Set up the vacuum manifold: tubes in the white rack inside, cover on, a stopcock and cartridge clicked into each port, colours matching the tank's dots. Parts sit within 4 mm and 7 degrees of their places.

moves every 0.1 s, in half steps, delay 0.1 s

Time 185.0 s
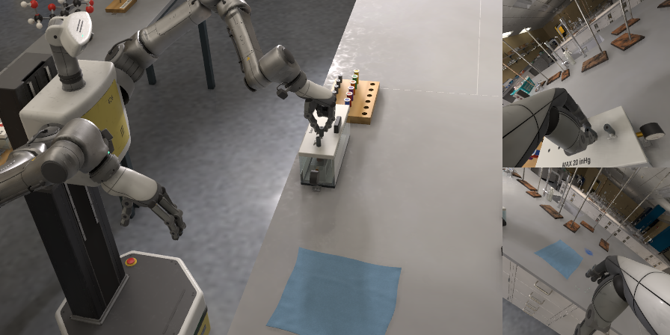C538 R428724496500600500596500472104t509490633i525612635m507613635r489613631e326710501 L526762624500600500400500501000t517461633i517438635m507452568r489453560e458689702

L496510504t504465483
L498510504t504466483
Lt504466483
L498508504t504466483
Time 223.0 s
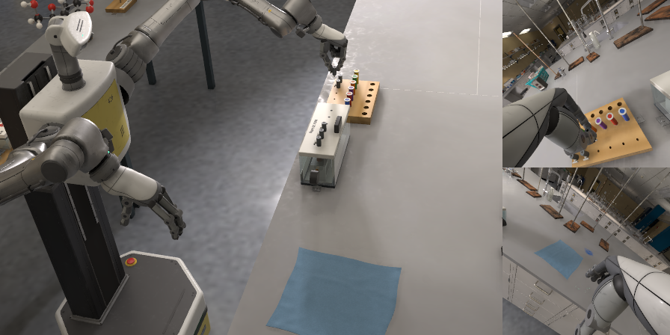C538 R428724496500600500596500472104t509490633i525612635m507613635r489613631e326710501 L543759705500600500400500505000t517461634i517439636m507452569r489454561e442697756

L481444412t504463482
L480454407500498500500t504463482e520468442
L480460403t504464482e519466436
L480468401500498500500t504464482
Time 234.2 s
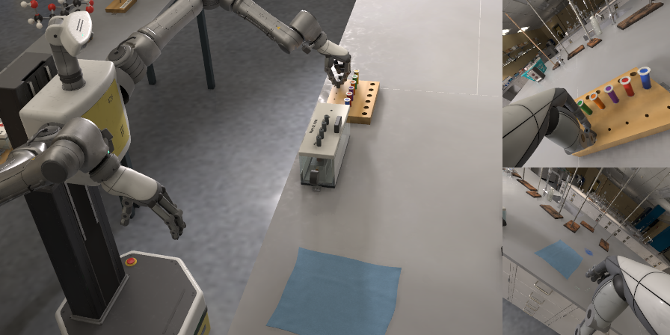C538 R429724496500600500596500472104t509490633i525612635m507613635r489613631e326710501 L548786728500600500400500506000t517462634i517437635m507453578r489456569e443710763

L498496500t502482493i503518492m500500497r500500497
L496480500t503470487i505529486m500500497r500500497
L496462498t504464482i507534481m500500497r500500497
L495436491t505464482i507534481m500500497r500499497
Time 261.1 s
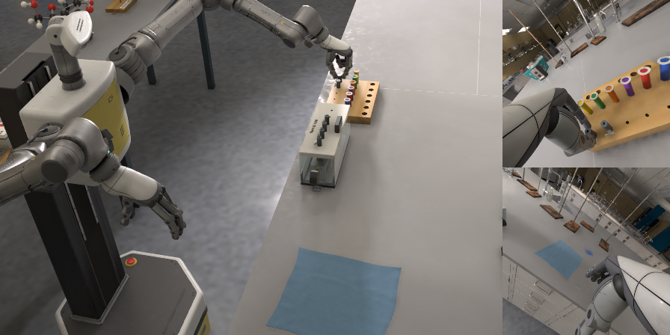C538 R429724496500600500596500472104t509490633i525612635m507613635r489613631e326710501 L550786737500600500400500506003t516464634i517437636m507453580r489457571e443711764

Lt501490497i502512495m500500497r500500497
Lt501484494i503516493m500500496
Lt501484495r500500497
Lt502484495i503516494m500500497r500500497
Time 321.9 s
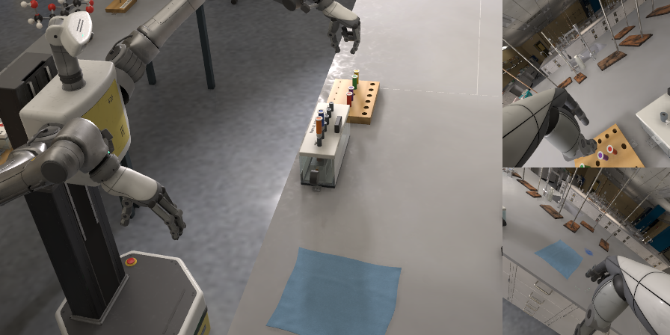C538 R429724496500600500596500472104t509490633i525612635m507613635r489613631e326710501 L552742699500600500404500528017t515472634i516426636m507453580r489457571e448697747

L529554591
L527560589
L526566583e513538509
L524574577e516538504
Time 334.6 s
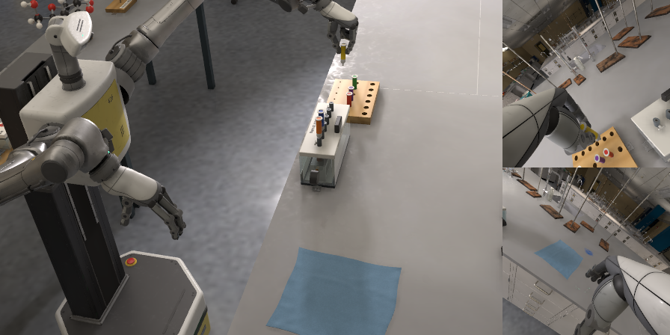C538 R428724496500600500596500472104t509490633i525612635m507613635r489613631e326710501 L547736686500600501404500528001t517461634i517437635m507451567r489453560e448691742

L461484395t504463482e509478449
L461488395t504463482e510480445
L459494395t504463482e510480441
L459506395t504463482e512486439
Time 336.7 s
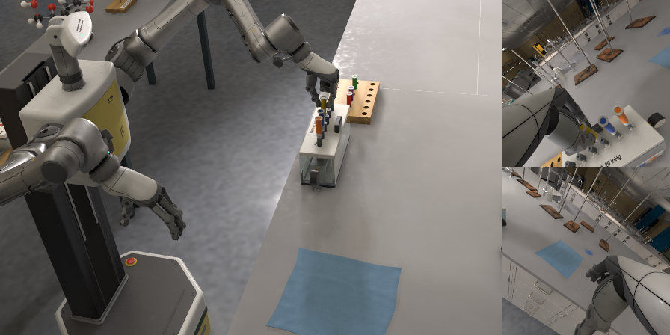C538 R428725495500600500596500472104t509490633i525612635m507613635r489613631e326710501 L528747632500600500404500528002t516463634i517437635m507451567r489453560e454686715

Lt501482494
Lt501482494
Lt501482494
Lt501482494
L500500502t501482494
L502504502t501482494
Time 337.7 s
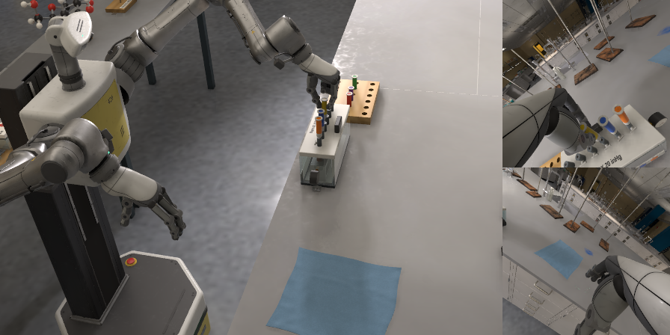C538 R428725495500600500596500472104t509490633i525612635m507613635r489613631e326710501 L529749633500600501404500528002t516463634i517437635m507451567r489453560e455687715

L498510504t501482494e503502494
L496510502t501482494
L494510501t501480493i503520492
L496510502t502476491i505523490
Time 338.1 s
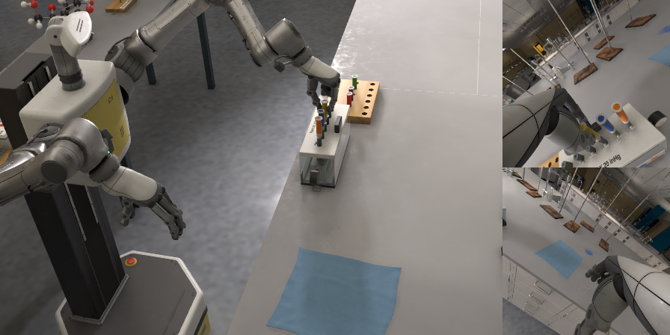C538 R428724496500600500596500472104t509490633i525612635m507613635r489613631e326710501 L528751632500600500404500528002t516462634i517437635m507451567r489453560e455687715

Lt502473489i505527488
L500508504t503469486i506530485
Lt504466484i507533483
Lt504463482i507536480
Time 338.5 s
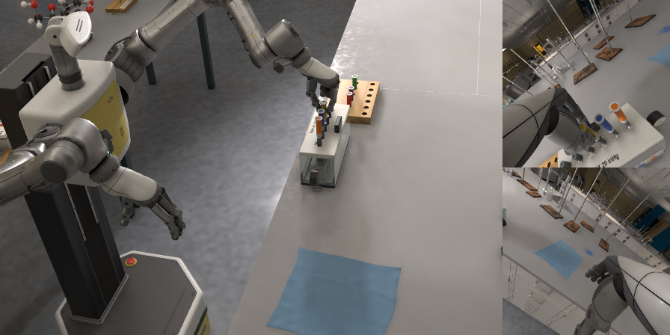C538 R428725495500600500596500472104t509490633i525612635m507613635r489613631e326710501 L528751632500600500404500528002t517462634i517437635m507451567r489453560e455687715

Lt504463482
L498508504500494500500t504463482
L500512504500462500500t504463482
L500516504500438502500t504464482e500488442
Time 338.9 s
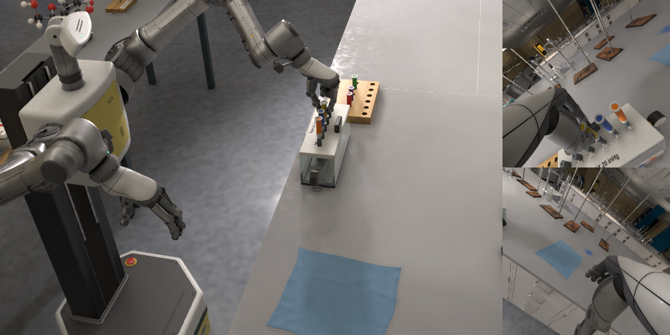C538 R428724496500600500596500472104t509490633i525612635m507613635r489613631e326710501 L528751632501600500403501523001t517461634i518438635m507451567r489453560e455686713

L498518502500484500500t504464482e502500480
L496520502502552500500t504464482e510524537
L497520508502588502500t504464482e516540562
L501516510500582502500t504464482e515540550
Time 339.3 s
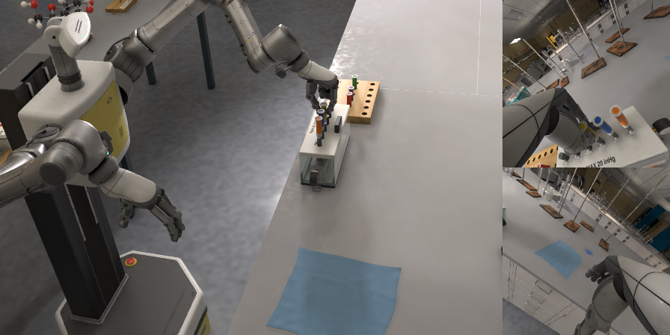C538 R428725495500600500596500472104t509490633i525612635m507613635r489613631e326710501 L528752632501600501404500529001t517461634i518437635m507451567r489453560e456688716

L501514506498518502500t504464482i507537479e505512509
L498514502500450502500t504464482
L498514500502422500500t504464482
L500512502500432500500t504464482
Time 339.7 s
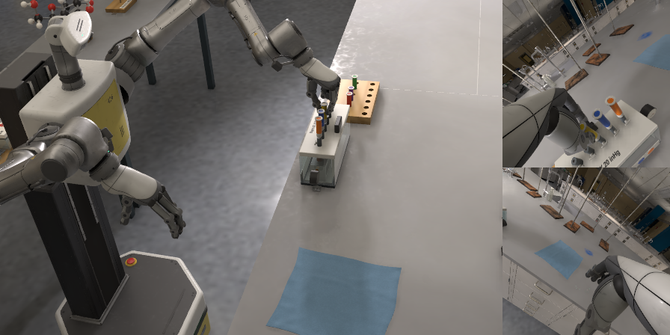C538 R428724496500600500596500472104t509490633i525612635m507613635r489613631e326710501 L528753632500600500404500529001t517461634i518438635m507451567r489453560e455686713

L500510504500496502500t504464482
L499508506502556502500t504464482e506520535
L499506508500542500500t504464482
L497504506500500500500t504464482
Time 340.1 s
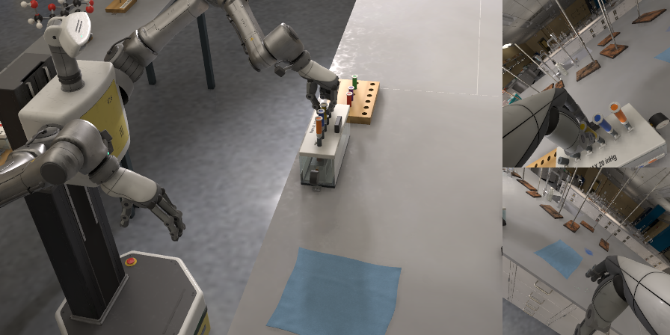C538 R429724496500600500596500472104t509490633i525612635m507613635r489613631e326710501 L528752632500600500406500533001t517461634i517438635m507451567r489453560e455687716

L498504502500488500500t504464482
L498506500500494500500t504464482
Lt504464482
Lt504464482
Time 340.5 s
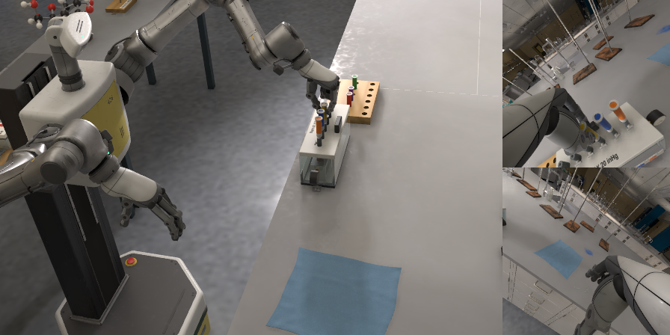C538 R428725495500600500596500472104t509490633i525612635m507613635r489613631e326710501 L528752632501600500404501528001t517461634i518438635m507451567r489453560e455687715

Lt504464482
Lt504464482
Lt502472488i505528486
L498502504t501490497i502510497
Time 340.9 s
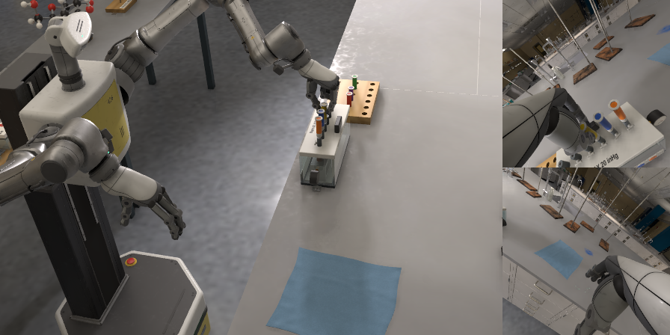C538 R428724496500600500596500472104t509490633i525612635m507613635r489613631e326710501 L528752632501600500404501528001t517461634i518438635m507451567r489453560e455687715

L498500504t500501500i500499500
hold
Lt500501500
Li500500499
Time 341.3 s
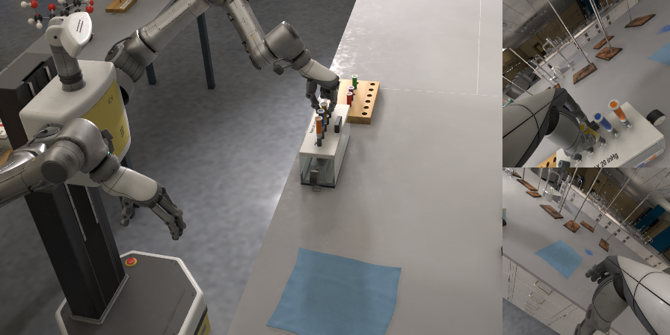C538 R429725495500600500596500472104t509490633i525612635m507613635r489613631e326710501 L528753632500600500404500528005t516464634i517435636m507451568r489453560e455687715

Lt500502500i500498500
Lt499507500i499493500m500502503r500502503
L498494504t498510500i498489500m500501503r500503507
L498478502t499507500i499493500m499501508r500503507
L500456504m499500505r500502507
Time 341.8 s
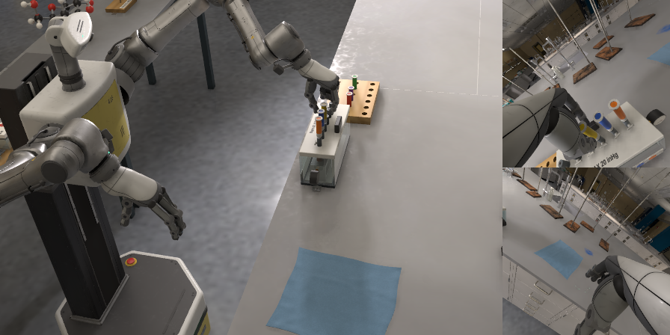C538 R429724496500600500596500472104t509490633i525612635m507613635r489613631e326710501 L528751632500600500404500528018t515473634i516426635m507452571r489456566e455686715

L503428512
L505412527i500501500m500500502r500500503e484476502
L515416550m500500502e482480514
L525434573m500500502r500500501e487492529
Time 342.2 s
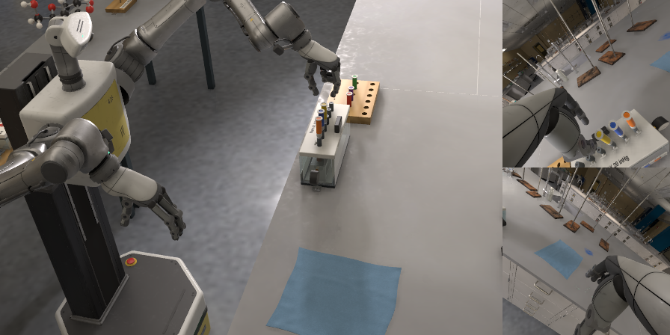C538 R428724495500600500596500472104t509490633i525612635m507613635r489613631e326710501 L530735637500600500404500528018t515473634i516425635m507453576r489457570e451682718

L532460594m500500502e493506544
L536484602m500500502e497514550
L537506606m500500502e501522552
L537520606m500500502e501528550
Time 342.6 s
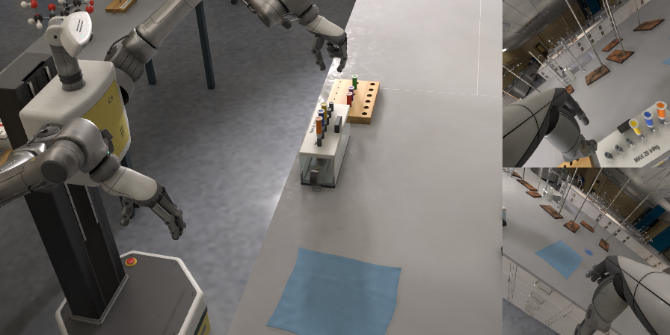C538 R429724496500600500596500472104t509490633i525612635m507613635r489613631e326710501 L538731658500600500404500528018t515473634i516426635m507453578r489457571e449684729

L536530602m500500502e503530547
L534540598m500500502e504532543
L532550596e504534541
L530558594
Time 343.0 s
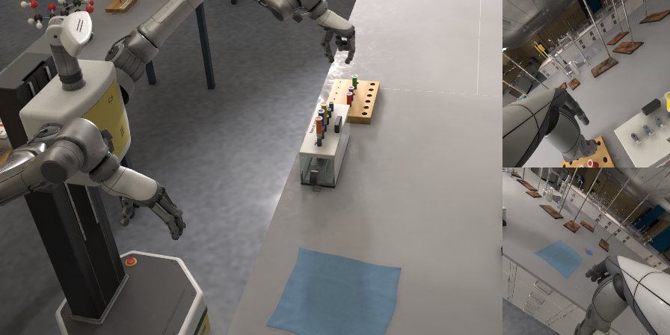C538 R428724495500600500596500472104t509490633i525612635m507613635r489613631e326710501 L546739679500600500404500528018t515473634i516426635m507453580r489457571e449691740

L529564587
L528570581
L527576573
L523584567e510538517
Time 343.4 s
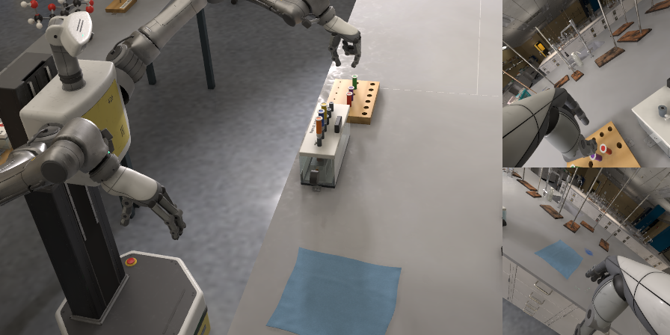C538 R429724496500600500596500472104t509490633i525612635m507613635r489613631e326710501 L552754696500600500404500528017t515473634i516426635m507453580r489457571e450699747

L518594558e513536511
L515596546
L509594531
L504586519
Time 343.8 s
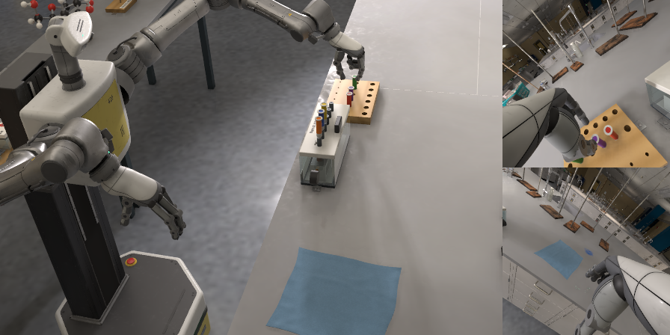C538 R429724496500600500596500472104t509490633i525612635m507613635r489613631e326710501 L556775706500600500404500528017t515473634i516426635m507453580r489457571e452707750

L499566508
L498542502
L496518500
hold
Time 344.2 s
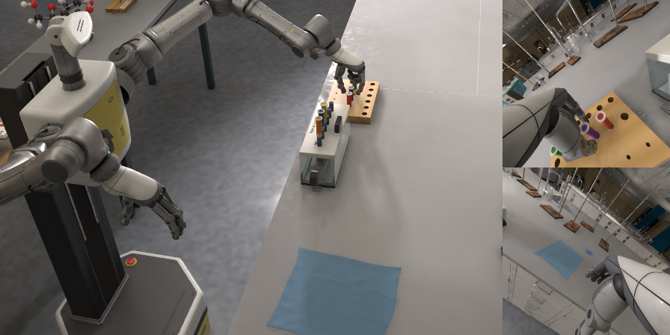C538 R429724496500600500596500472104t509490633i525612635m507613635r489613631e326710501 L556785706500600500404500528017t515473634i516426635m507453580r489457571e453712751

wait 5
L498498500
hold
hold
hold
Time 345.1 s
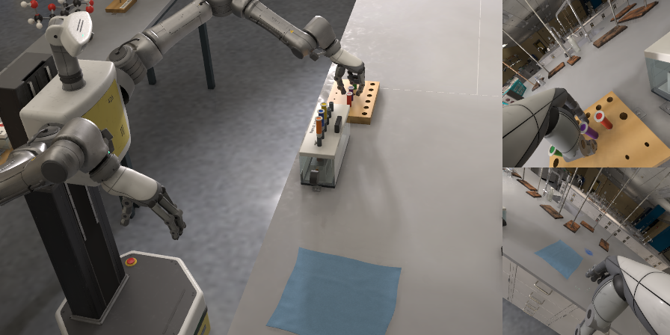C538 R429724496500600500596500472104t509490633i525612635m507613635r489613631e326710501 L556785706500600500404500528017t515473634i516426635m507453580r489457571e453712751

L498500500t501497500i500503500
L498502500t501495500i500505500
L498502500i500505500
Lt501496500i500505500
Lt500497500i500505500
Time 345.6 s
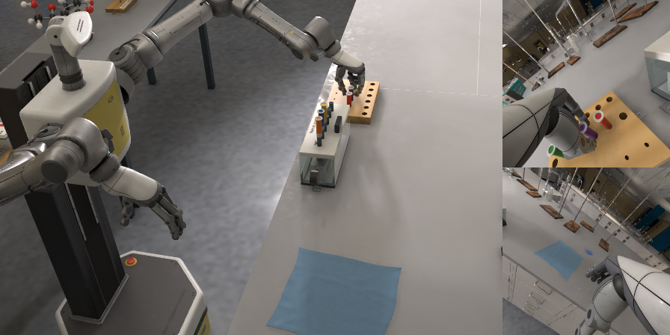C538 R429724496500600500596500472104t509490633i525612635m507613635r489613631e326710501 L556785706500600500404500528010t516468634i517431636m507453580r489457571e454712751

Lt500497500i500505500
Lt500497500i500506500
Lt501496500i501506500
Li501506500
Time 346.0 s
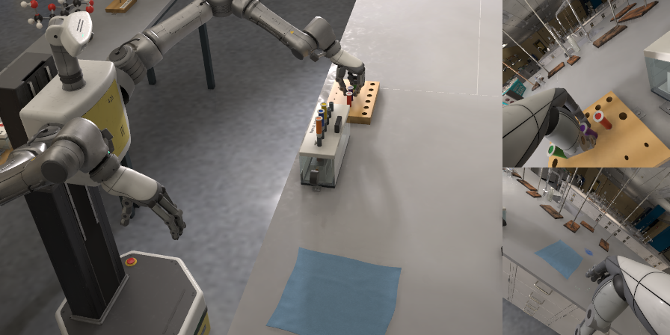C538 R429724496500600500596500472104t509490633i525612635m507613635r489613631e326710501 L556785706500600500404500528005t516465634i517436636m507453580r489457571e454712751

Lt500497499i501505498
L498496502t501489496i502512495m500500498r500499498e505496490
L498480502t502476491i504523489m500500496r500500497
L498458500t504464483i506533482r500500497
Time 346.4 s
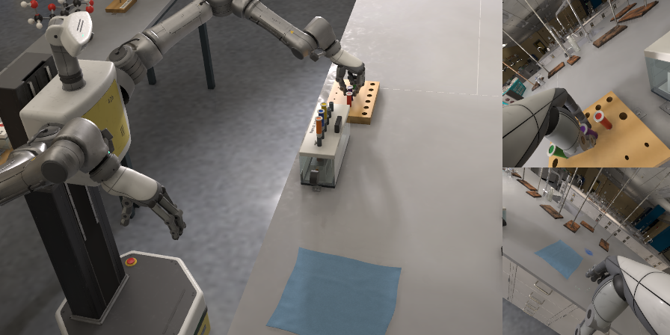C538 R429724496500600500596500472104t509490633i525612635m507613635r489613631e326710501 L556784706500600500404500528002t516464634i518439635m507453578r489456569e453711750

L494430497t504463482i506534480m500500497r500500497
L493408493t505464483i505535480m500500497r500500497
L488396481t505465483m500500497r500500497e492460485
L484396464t505465483m500500497r500499497e495456475
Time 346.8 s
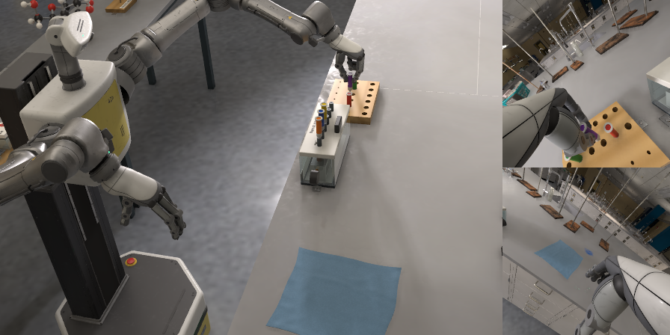C538 R428724496500600500596500472104t509490633i525612635m507613635r489613631e326710501 L555767704500600500404501528001t516463633i517439635m507453574r489456566e451704750

L478402445t505464483m500500497r500499497
L473414433t505464483m500500497r500499497
L468424422t505464483m500500497r500499497
L465436416t505464483m500500497e502462460
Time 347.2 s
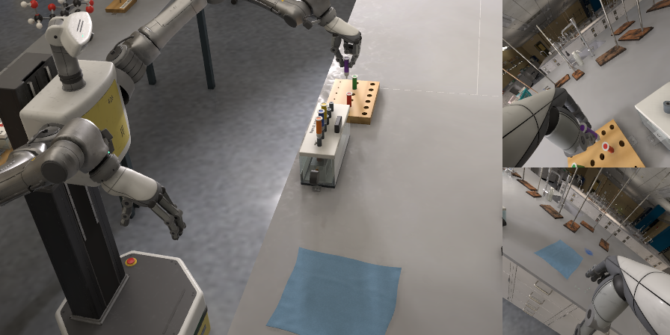C538 R429724496500600500596500472104t509490633i525612635m507613635r489613631e326710501 L550748690500600500404500528001t516463634i517439635m507453571r489455562e449696745

L461446409t505464483m500499497r500499499e503462454
L460456403t505464483r500499499e505468450
L458466401t505464483e509474449
L458476399t505464483e510476447
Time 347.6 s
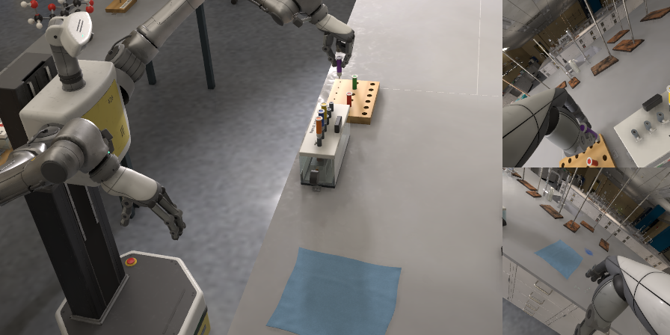C538 R428724495500600500596500472104t509490633i525612635m507613635r489613631e326710501 L542739670500600500404500528002t516463634i517439635m507452568r489454560e449689736

L458488399t505464483e510478443
L458500401t505464483e512484441
L461520409t505464483e514492445
L468536424t505464483
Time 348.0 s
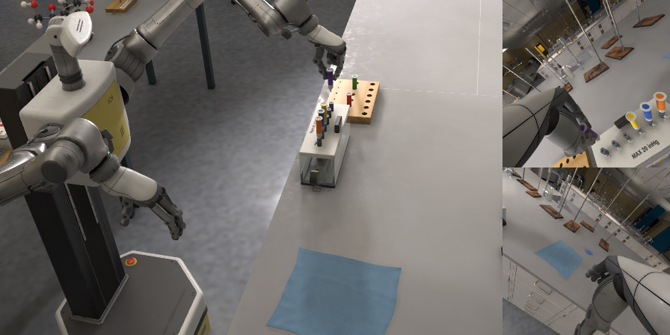C538 R428725495500600500596500472104t509490633i525612635m507613635r489613631e326710501 L533739648500600500404500528002t516463634i517439635m507452568r489454560e451684725

L479544452t505464483
L490542481t505464483
L496526500t505464483
Lt505464483
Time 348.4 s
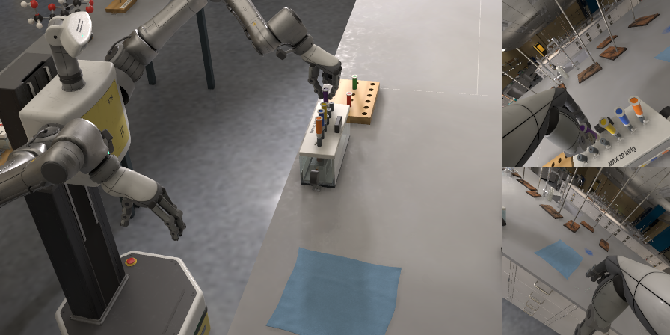C538 R429725496500600500596500472104t509490633i525612635m507613635r489613631e326710501 L531747641500600500404500528002t516463634i517439635m507452568r489454560e453686721

Lt505464483
Lt505464483
Lt505464483
Lt505464483
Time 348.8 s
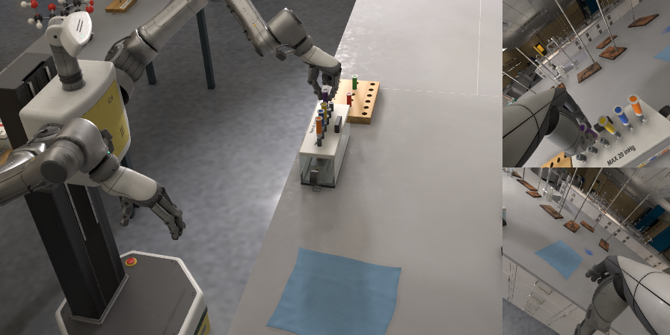C538 R428725495500600500596500472104t509490633i525612635m507613635r489613631e326710501 L531747641500600500404500528002t516463634i517439635m507452568r489454560e453686722

Lt505464483
Lt505464483
Lt505464483
L498498502t505464483
L498502500t505464483
L500506500t505464483
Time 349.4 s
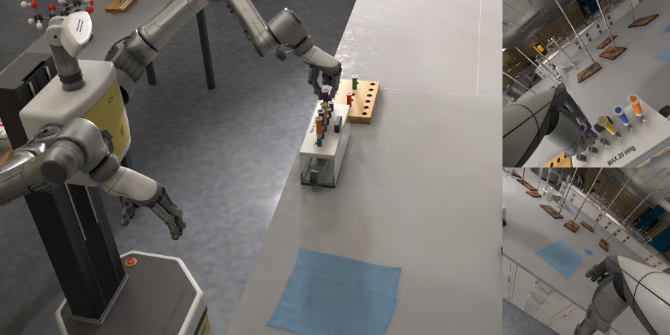C538 R428724495500600500596500472104t509490633i525612635m507613635r489613631e326710501 L531747641500600500404500528002t516463634i517439635m507452568r489454560e453686721

L500510500t505464483
L500512502t505464483
L498512504t505464483
L498510504t505464483
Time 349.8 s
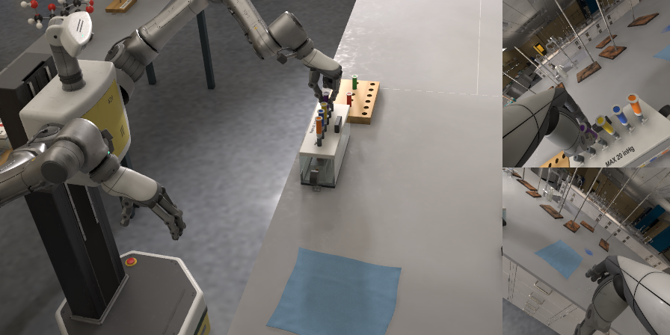C538 R429725495500600500596500472104t509490633i525612635m507613635r489613631e326710501 L531750641500600500404500528002t516463634i517439635m507452568r489454560e454687721

L498508504t505464483
L498510502t505464483
L500512502t505464483
L500510504t505464483
